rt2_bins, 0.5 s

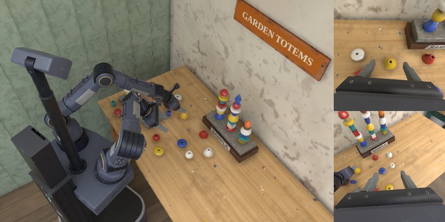R 340 -270 275, 41 -49 -77, -77 -64 0, 64. L 606 -168 97, 56 -28 -78, -44 -90 0, 79. Base. Camera -353 -837 1428, 50 40 -76, 62 -78 0

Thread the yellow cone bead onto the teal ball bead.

0 128 128 128 128 128 128 107 129 122 104 129 128 129 72 128 128 128
